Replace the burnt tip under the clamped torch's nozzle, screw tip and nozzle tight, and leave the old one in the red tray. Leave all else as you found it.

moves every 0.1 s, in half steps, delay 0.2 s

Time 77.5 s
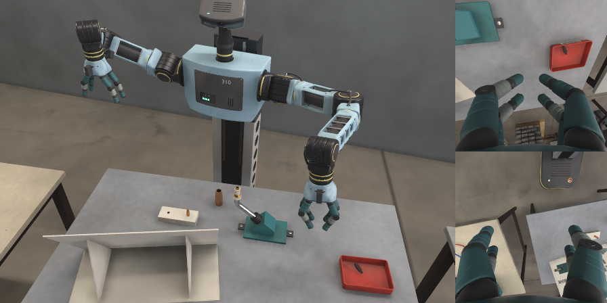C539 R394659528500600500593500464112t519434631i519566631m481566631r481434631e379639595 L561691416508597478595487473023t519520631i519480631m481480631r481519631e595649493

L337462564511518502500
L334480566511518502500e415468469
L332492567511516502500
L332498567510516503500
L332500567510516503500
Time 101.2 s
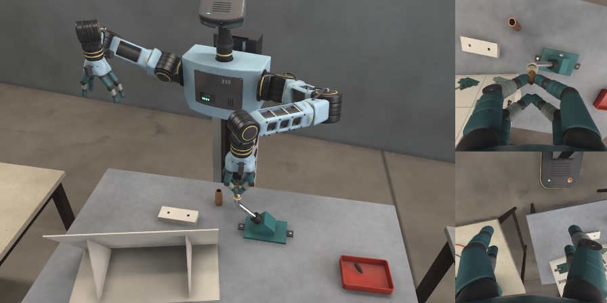C539 R393659529500600500593500464112t519434631i519566631m481566631r481434631e379639595 L509688444497600500600503500004t519510630i519490630m481496630r481506630e575643484

L481502508498638501500
L483502514500648500500
L484502519500652500500
L489502522500652500500
L493502525498652501500
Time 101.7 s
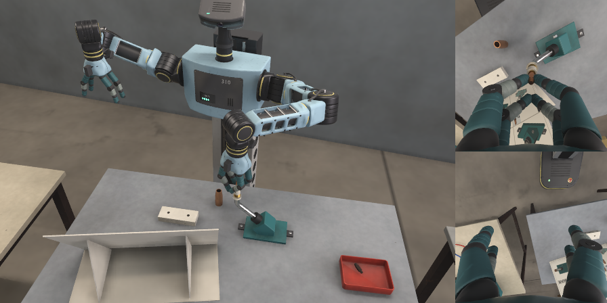C539 R393659528500600500593500464112t519434631i519566631m481566631r481434631e379639595 L506688445498600503572504430004t519510630i519490630m481496630r481506630e573643483

L498502526498652501500
L506502525498652501500e504506499
L510502525500652500500
L515502521500652500500
L518502519500650500500
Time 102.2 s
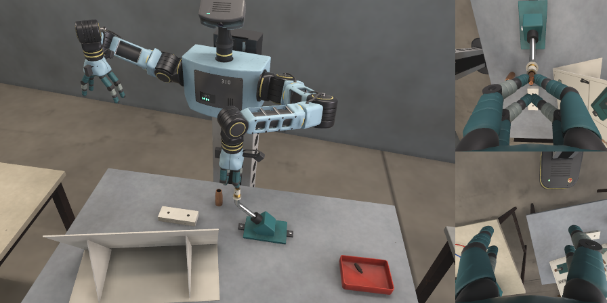C539 R393659529500600500593500464112t519434631i519566631m481566631r481434631e379639595 L505688450501600503469503405004t519510630i519490630m481496630r481506630e572645482

L522502514500650500500
L524502510500650500500
L528502505502652499500e521508505
L526502499502652499500e522506507
L525502494500650500500
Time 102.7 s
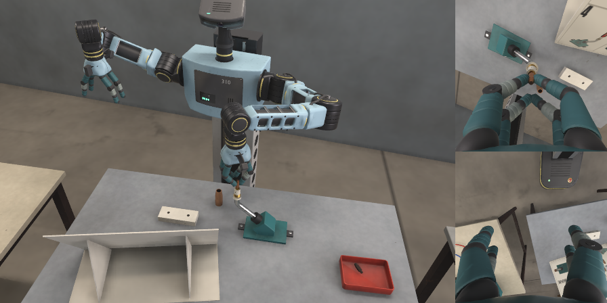C539 R393659529500600500593500464112t519434631i519566631m481566631r481434631e379639595 L508688453504600500401503486004t519510630i519490630m481496630r481506630e575648482

L522502489500650500500
L521502485500650500500
L516502481500650500500
L512502479500650500500
L507502478500650500500e499506498
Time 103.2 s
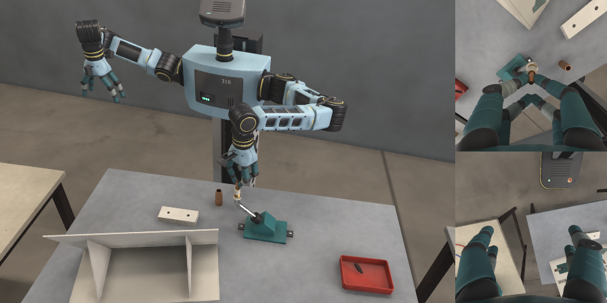C539 R394659528500600500593500464112t519434631i519566631m481566631r481434631e379638595 L513688451502600497444504583004t519510630i519490630m481496630r481506630e580650484

L501500477499650498500e493500497
L495500479499644498500t500486493i499523487m500522487r500478487
L495500486499606498500t500495498i500508496m500508496r500492496
L497502492500564500500t500501500i500499500m500499500r500501500
Lt500503500i500497500m500497500r500503500
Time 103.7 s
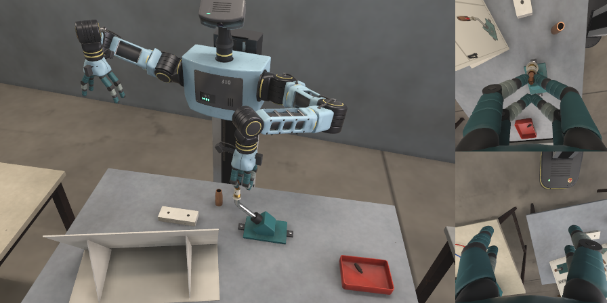C539 R393659528500600500593500464112t519434631i519566631m481566631r481434631e379639595 L513688446499600497547503588004t519510630i519490630m481496630r481506630e580651483

Lt500505500i500495500m500495500r500505500
Lt500507500i500494500m500490500r500508500
Lt500505500
Lt500501500i500498500r500506500
L502498503500492500500m500496500
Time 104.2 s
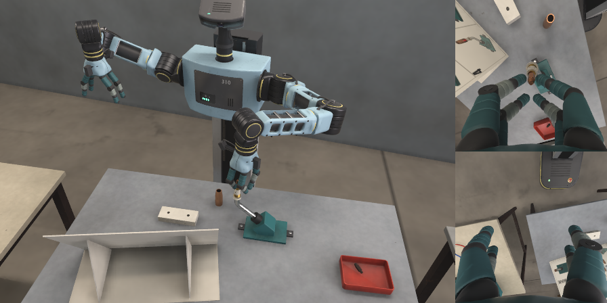C539 R394659528500600500593500464112t519434631i519566631m481566631r481434631e379639595 L513688445498600497563503578016t519517630i519484631m481488631r481512631e579652483

L506498508501452502500
L509498516501406502500
L508500521502370503500
L506500525502358503500
L498500526503354505500e505492504
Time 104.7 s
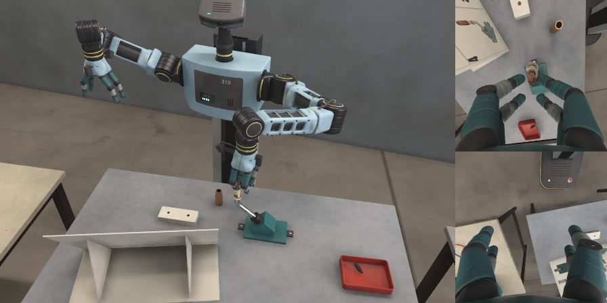C539 R393659528500600500593500464112t519434631i519566631m481566631r481434631e379639595 L513688446498600497534503594018t519517630i519483631m481483631r481517631e580652483

L494500523505352504500e502488503
L489500522505352504500
L487500519504352502500
L483498517504354502500
L481498511504354502500
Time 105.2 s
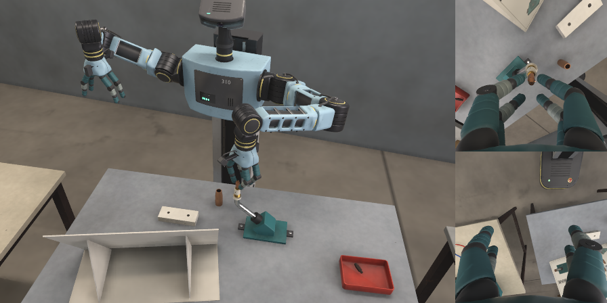C539 R394659528500600500593500464112t519434631i519566631m481566631r481434631e379639595 L512689451498600498433500574018t519517630i519483631m481483631r481517631e581650484

L477498506502352503500e479484495
L478500501501352502500
L478500496501352502500
L481498491503354500500
L484498487504354502500
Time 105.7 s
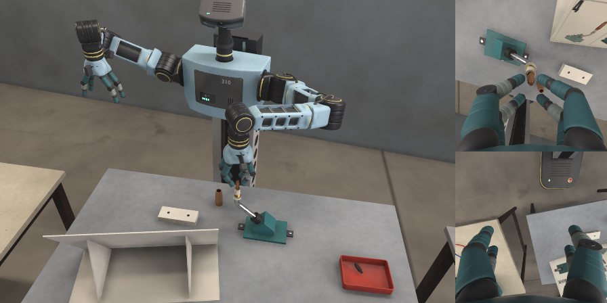C539 R393659528500600500593500464112t519434631i519566631m481566631r481434631e379639595 L508688453499600498403499475018t519517630i519483631m481483631r481517631e578648483

L488498484501352502500
L492500481501352502500e480488497
L496500481501352502500e484486499
L502498479501354502500e487486499
L506500481503354500500e490490500
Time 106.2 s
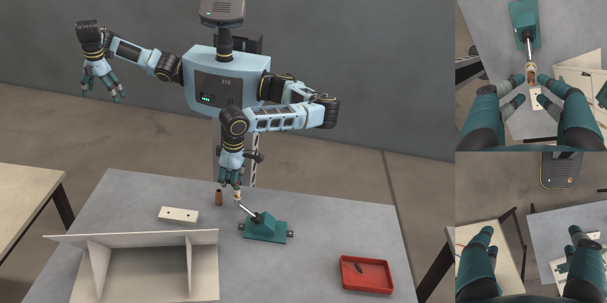C539 R393659528500600500593500464112t519434631i519566631m481566631r481434631e379639595 L505689449499600499478499403018t519517630i519483631m481483631r481517631e574646482

L511500480502354499500
L516500481502352499500t500497500i500504500m500504500r500496500
L520498486500352500500
L522498489500358500500t500497500i500504500m500504500
L517498496500392500500t500497500i500504500m500504500r500496500
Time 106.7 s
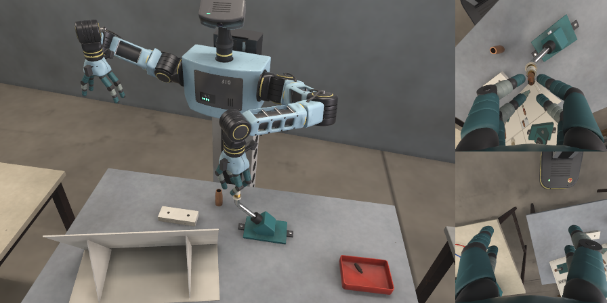C539 R393659528500600500593500464112t519434631i519566631m481566631r481434631e379639595 L506689445500600500576500435015t519515630i519484631m481484631r481516631e572644482

L512500499500432500500t500497500i500504500m500504500
L506500501500470500500t500497500i500504500m500504500r500496500
L504500502t500501500i500499500m500504500r500496500
L502500503500498500500i500499500m500504500
Lm500504500r500496501
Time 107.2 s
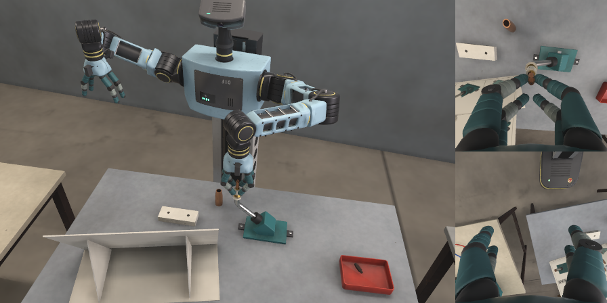C539 R394659528500600500593500464112t519434631i519566631m481566631r481434631e379639595 L509688443500600500600500491007t519512631i519488631m481490631r481510631e574643483

Lm500504500
L501498502500508500500t500501500r500496500
L494498502500548500500t500493498i500512496m500511495r500490495
L487498506500596500500t500496501i500505500m500503500r500497500e488500496
L482500510500632500500t500497501i500499500r500498500e487502495
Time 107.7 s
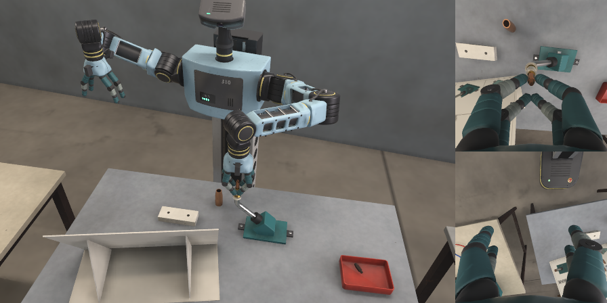C539 R393659528500600500593500464112t519434631i519566631m481566631r481434631e379639595 L509689444500600500599500489010t519514631i519487631m481493631r481507632e574643483

L483500517498646501500t500496498i500510496m500511495r500489495
L487500519500648500500t500488493i500523488m500523486r500477486
L489500522500648500500t500482489i500531481m500531478r500469478
L494500523500648500500
L500498524498648501500t500482490r500469479
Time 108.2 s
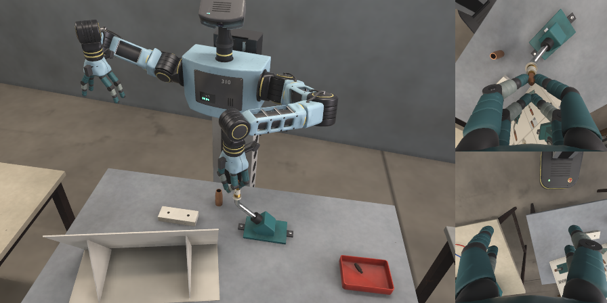C539 R393659528500600500593500464112t519434631i519566631m481566631r481434631e379639595 L505689446500600500548500412005t519511630i519490631m481495631r481505631e572644482

L506498525500648500500e511508502
L512498524500648500500e511506502
L515498521500650500500e515506504
L520498518500648500500
L522498514500648500500
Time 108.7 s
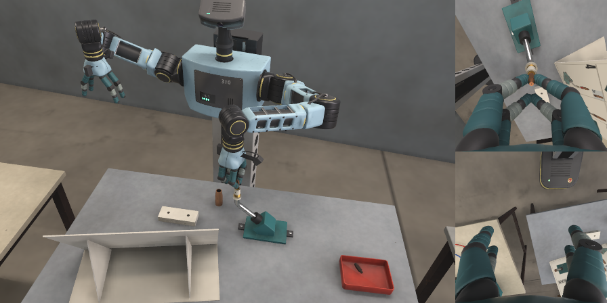C539 R393659528500600500593500464112t519434631i519566631m481566631r481434631e379639595 L505689451500600500444500417004t519510630i519490631m481495631r481505631e574646482

L523498508500648500500
L525498504500650500500
L526498499500650500500e519506506
L524498493500650500500
L522498489500648500500
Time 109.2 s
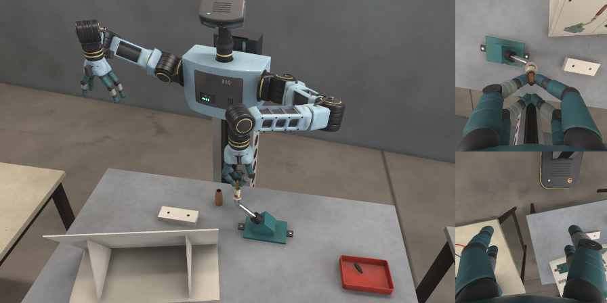C539 R394659528500600500593500464112t519434631i519566631m481566631r481434631e379639595 L510689453500600500401500513004t519510630i519490630m481495631r481505631e578649483

L518498485500648500500
L515498482498648501500
L509498479498648501500
L505498479500648500500
L499498478500650500500e485504493
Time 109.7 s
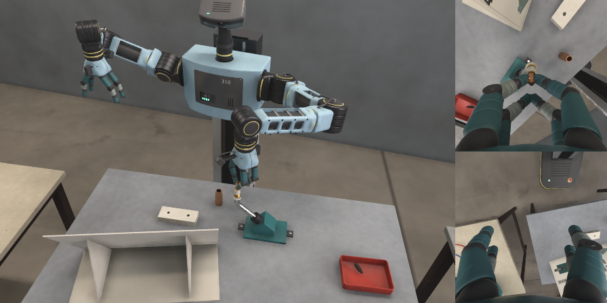C539 R393659528500600500593500464112t519434631i519566631m481566631r481434631e379639595 L513689450500600500466500594004t519510630i519490630m481495631r481505631e580651483

L495498482500642500500t499486494i500523488m500524486r500476486e483500493
L494498487498606501500t500495498i500508497m500509496r500491496e487498495
L497498495498562501500t500501500i500499500m500499500r500501500
L499498498500526500500t500503500i500497500m500497500r500503500
Lt500505500i500495500m500495500r500505500
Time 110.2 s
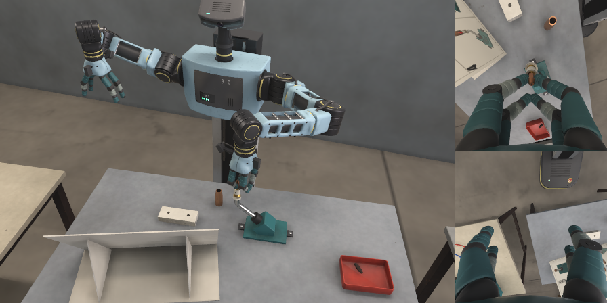C539 R393659528500600500593500464112t519434631i519566631m481566631r481434631e379639595 L513689445500600500559500581005t519511630i519490631m481495631r481506631e578652482

L501500502500502500500t500507500i500494499m500490499r500510499
Lt500505501i500496500
Lt500501501m500493500
L504498502500492500500r500503500
L506498508500450500500
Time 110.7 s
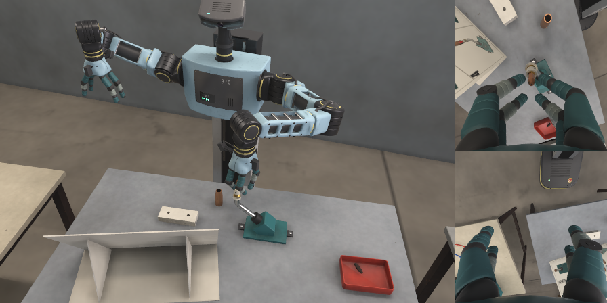C539 R393659528500600500593500464112t519434631i519566631m481566631r481434631e379639595 L512689445500600500564500577019t519518630i519483631m481485631r481515631e577652482

L509498516500402500500
L509498523500368500500
L506498525500354500500
L501500526500350500500e509490506
L494500523500350500500
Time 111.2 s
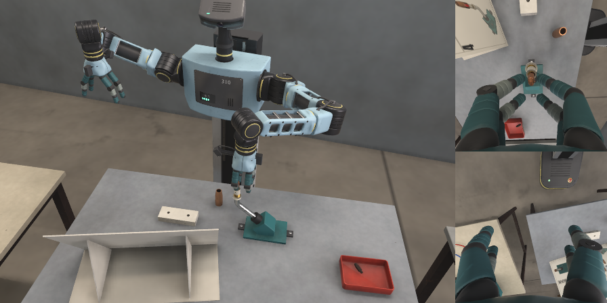C539 R394659528500600500593500464112t519434631i519566631m481566631r481434631e379639595 L514689447500600500514500599018t519517631i519483631m481483631r481517631e579652483

L489500522500350500500
L485498520501350502500
L483500517501350502500
L481500511501350502500e486486498
L479500505500350500500
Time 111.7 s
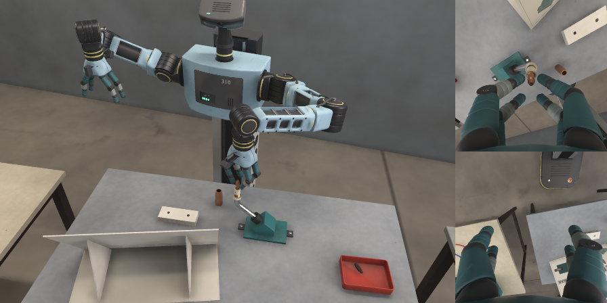C539 R393659528500600500593500464112t519434631i519566631m481566631r481434631e379639595 L512689452500600500418500557018t519517631i519483631m481483631r481517631e580650483

L477498499500348500500
L478498496500348500500
L480498489500348500500
L484500487500350500500
L488500484500350500500e480486497
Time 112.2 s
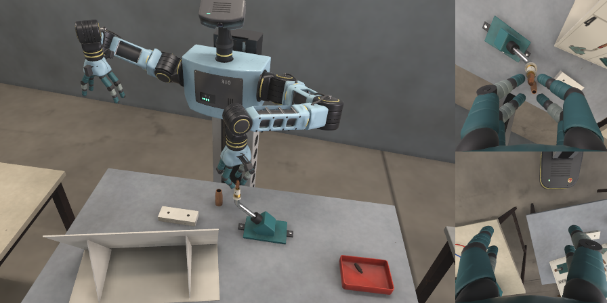C539 R393659528500600500593500464112t519434631i519566631m481566631r481434631e379639595 L507689452500600500413500451018t519517631i519483631m481483631r481517631e576648483

L492498481500350500500e482484498
L497498478500350500500e486484500
L502498479500350500500
L509500479500350500500
L515500480500350500500
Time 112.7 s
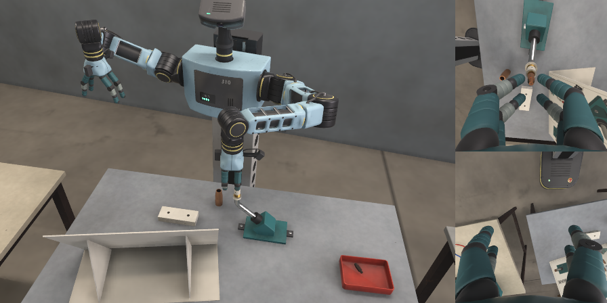C539 R393659528500600500593500464112t519434631i519566631m481566631r481434631e379639595 L504689448500600500505500400018t519517631i519483631m481483631r481517631e572645482

L517498483500350500500t500495500i500505500m500505500r500495500
L521498488500350500500
L521498492500356500500t500495500m500506500
L518500497500390500500t500495500i500505500m500506500r500495500
L513500501500432500500t499500500i500505500m500506500r500495500e506490505
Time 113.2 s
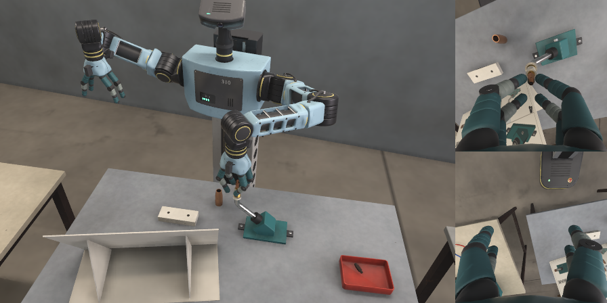C539 R393659528500600500593500464112t519434631i519566631m481566631r481434631e379639595 L507689444500600500592500461010t519513631i519486631m481487631r481513631e572644482

L507500503500468500500i500502500m500506500r500495500e502492503
Li500499500m500505500r500495500
Lr500495500
Lt501492497i500513495m500511495r500490495
Lt501484493i500524488m500522487r500480488
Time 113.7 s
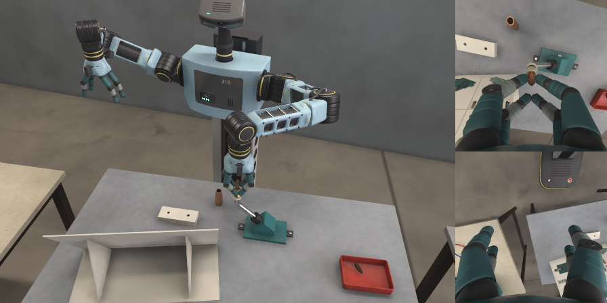C539 R393659528500600500593500464112t519434631i519566631m481566631r481434631e379639595 L509689444500600500600500501009t518513631i519488632m481494632r481508631e574642483

L501498502500508500500t500479489i500532481m500530479r500472480
L494498502500550500500
L486498505498598501500
L482498510498634501500r500473482
L482498515498648501500
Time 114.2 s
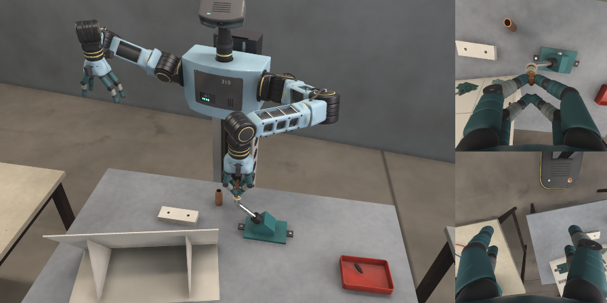C539 R393659528500600500593500464112t519434631i519566631m481566631r481434631e379639595 L508689443500600500599500487004t518510630i519490631m481495631r481505630e574643483

L484498519500650500500
L488498521499650498500e492504496
L493498525500650500500e499504498
L498498526500652500500e506504501
L504498527500652500500
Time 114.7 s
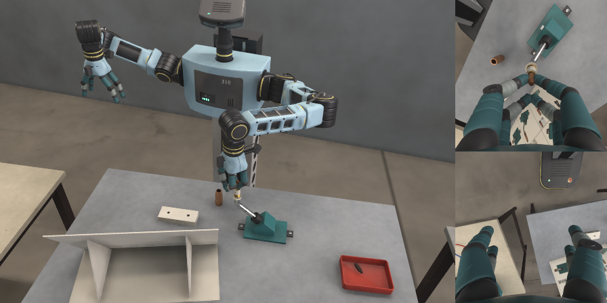C539 R394659528500600500593500464112t519434631i519566631m481566631r481434631e379639595 L505689447500600500535500406004t518510630i519490631m481495631r481505630e572645482

L510498525500652500500
L513498522500650500500
L518498519500650500500
L520498515498650501500
L524498510498652501500e518508505
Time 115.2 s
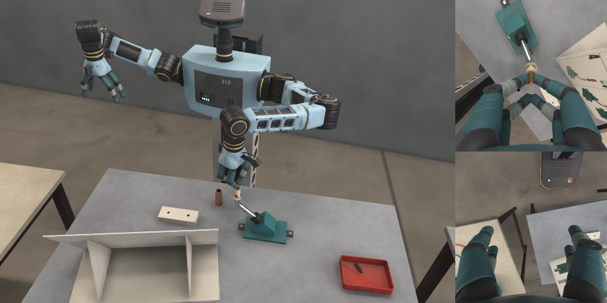C539 R393659528500600500593500464112t519434631i519566631m481566631r481434631e379639595 L506689451500600500431500428004t518510630i519490631m481495631r481505630e574647482

L525498504500652500500e519506506
L526498499500652500500
L524498496500650500500
L522498489500650500500
L520498486498650501500
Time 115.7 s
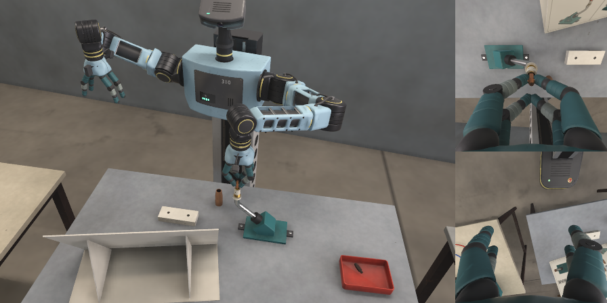C539 R393659528500600500593500464112t519434631i519566631m481566631r481434631e379639595 L510689453500600500405500531004t518510630i519490631m481495631r481505630e579649483

L515498482498652501500
L511498480498652501500e495506496
L505498479500652500500e489500495
L499498478499650498500e487498495
L495498479500644500500t500485493i500524486m500522486r500479487
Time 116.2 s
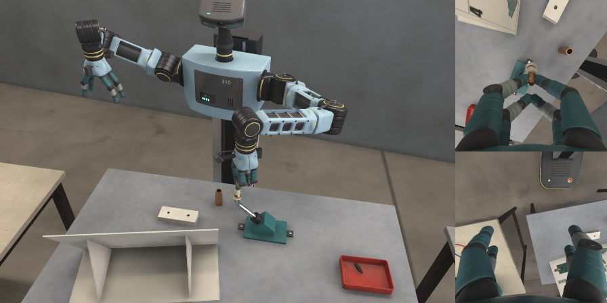C539 R394659528500600500593500464112t519434631i519566631m481566631r481434631e379639595 L514689449500600500486500599004t518510630i519491631m481495631r481505630e580652483

L495498486498606501500t500495498i500509496m500508496r500493496
L497498492498564501500t500501500i500499500m500499500r500501500
Lt500503500i500497500m500497500r500503500
Lt500505500i500495500m500495500r500504500
L501498502500502500500t500507500i500494500m500490500r500508500
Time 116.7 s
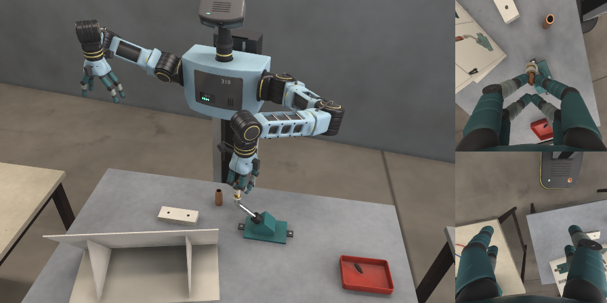C539 R393659528500600500593500464112t519434631i519566631m481566631r481434631e379639595 L513689445500600500562500578007t518512631i519489631m481494631r481507630e578652482

Lt500505501r500508501
Lt500501501i500497500
L502500503500492500500t500499500i500499500
L507500510500452500500r500502500
L509500516500404500500m500499500
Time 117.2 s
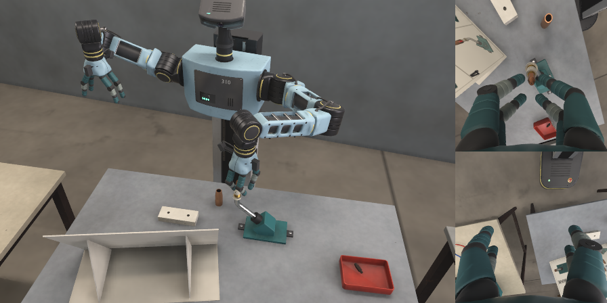C539 R393659528500600500593500464112t519434631i519566631m481566631r481434631e379639595 L513689445500600500564500577019t518518631i519483631m481484631r481515631e577652482

L509498523500370500500
L506498525500356500500e512492506
L500498524500354500500e509490506
L494500523501354502500e502490503
L491500521501354502500e498492501
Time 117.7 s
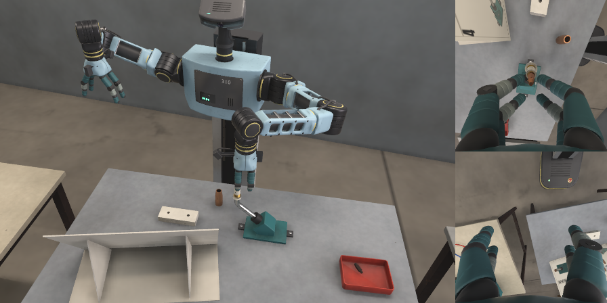C539 R394659528500600500593500464112t519434631i519566631m481566631r481434631e379639595 L514689448500600499493501600018t518517631i519483631m481483631r481517631e580652483

L487498519501354502500
L483498517500352500500
L479498512502352499500
L479500508500352500500
L478500501500354500500e479486495
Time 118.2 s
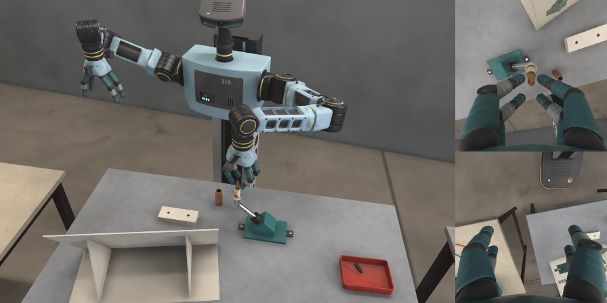C539 R394659528500600500593500464112t519434631i519566631m481566631r481434631e379639595 L511689452500600500409500540018t518517631i519483631m481483631r481517631e580650484

L480500497500354500500e477484494
L481498491500354500500e478484496
L484498487500354500500e480488497
L487498485500354500500
L490500482500354500500
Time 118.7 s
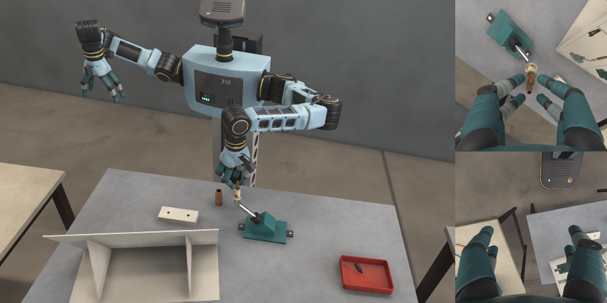C539 R393659528500600500593500464112t519434631i519566631m481566631r481434631e379639595 L506689452500600500422500438018t518517631i519483631m481483631r481517631e576647482

L496500481500352500500
L499498478498352501500
L507498478498354501500
L511498480500354500500e497488502
L516500484500354500500t500496500i500505500m500506500r500495500e501486504
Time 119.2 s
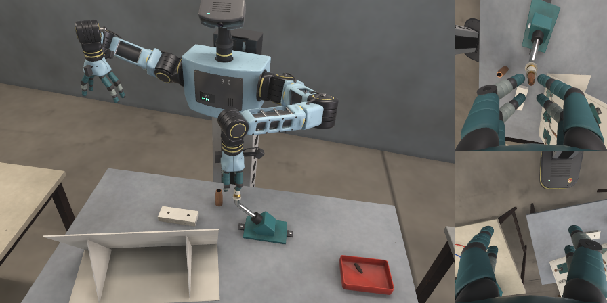C539 R393659528500600500593500464112t519434631i519566631m481566631r481434631e379639595 L504689447500600500519500402018t518517631i519483631m481483631r481517631e572646482

L520500486500354500500
L522498489500360500500t500496500i500505500
L518498495500392500500t500496500i500505500m500506500r500495500
L512498499500432500500t500496500i500505500m500506500r500495500
L506500501500468500500t500496500i500501500r500495500
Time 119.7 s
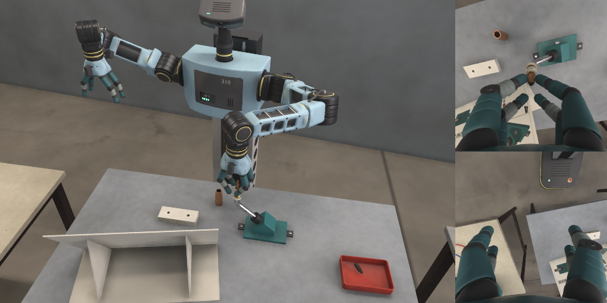C539 R393659528500600500593500464112t519434631i519566631m481566631r481434631e379639595 L508689444500600500595500468010t518513631i519487631m481488631r481513631e573643483

Lt500501500m500505500r500495500
Lr500495500
Lt500492496i500515494m500511494r500490495
Lt500483492i500525487m500522486r500479487
L501498502500508500500t500478489i500532480m500530479r500472480
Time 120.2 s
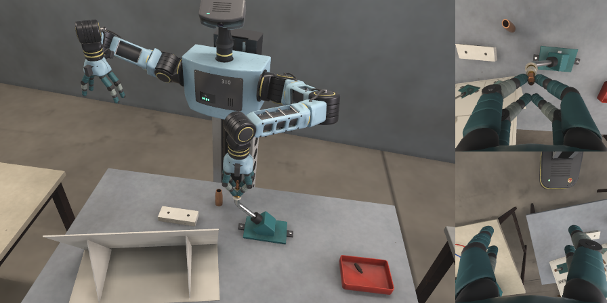C539 R394659528500600500593500464112t519434631i519566631m481566631r481434631e379639595 L508689443500600500599500489009t518513631i519488632m481494632r481507632e574643483

L495498503500548500500m500528480
L487498506500596500500r500473482
L482498513500632500500
L483498517498644501500
L487498519498646501500e492504496
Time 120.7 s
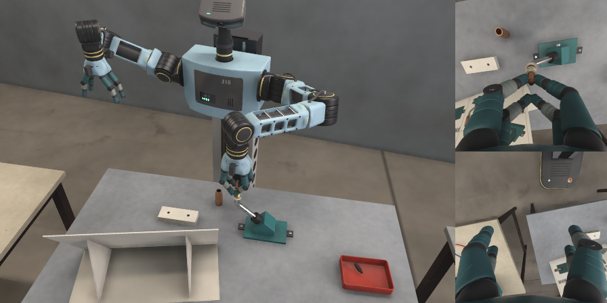C539 R393659528500600500593500464112t519434631i519566631m481566631r481434631e379639595 L507689444500600500590500457004t518510630i519490631m481496630r481505630e573644483

L492498523498648501500e499502498
L496498525500648500500
L501498526500648500500
L506498525500648500500
L512498524500648500500
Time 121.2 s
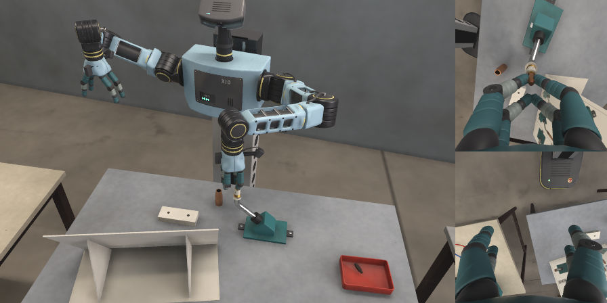C539 R393659528500600500593500464112t519434631i519566631m481566631r481434631e379639595 L504689448500600500504500400004t518510630i519490631m481496630r481505630e572645482

L515498521500648500500
L520498518500648500500e518508505
L522498514500648500500e519506506
L526498509500648500500
L527498503498648501500
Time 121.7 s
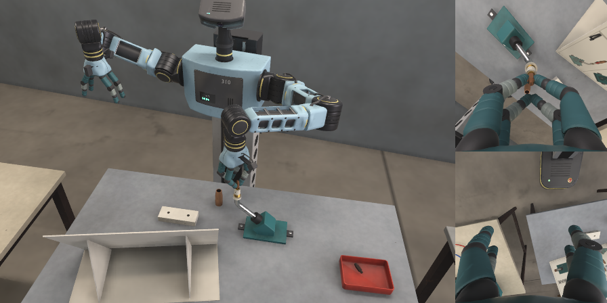C539 R393659528500600500593500464112t519434631i519566631m481566631r481434631e379639595 L507689452500600500413500451004t518510630i519490631m481496630r481505630e576648482

L525498497498648501500
L524498493498646501500
L521498488500646500500
L518498485500648500500e503504500
L513498481500648500500e500502500
